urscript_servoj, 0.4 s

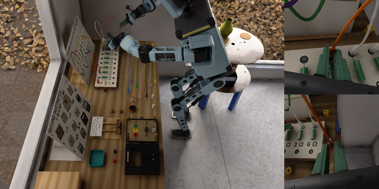R joints 96 73 -78 121 -142 46 55, 575 -320 132, 77 16 -61, 21 -98 0, 10. L joints 106 -7 -98 55 -148 48 71, 699 -124 57, 75 -24 -61, -31 -95 -1, 10. Torso joints 370. Base. Camera 458 1596 1420, -3 -67 -74, -100 0 4
servoj([1.6809, 1.2686, -1.3692, 2.1077, -2.4749, 0.7994, 0.9567]) # right
rq_move(231) # right
servoj([1.8455, -0.1236, -1.7135, 0.9591, -2.5827, 0.8328, 1.2376]) # left
rq_move(231) # left
set_torso([0.370])
set_base([0.000, 0.000, 0.0000])

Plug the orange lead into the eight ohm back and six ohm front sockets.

servoj([1.6825, 1.2622, -1.3696, 2.0957, -2.4680, 0.7962, 0.9496]) # right
rq_move(255) # right
servoj([1.8167, -0.1464, -1.7211, 0.8930, -2.5686, 0.7938, 1.2145]) # left
rq_move(255) # left
set_base([0.000, 0.000, -0.0001])
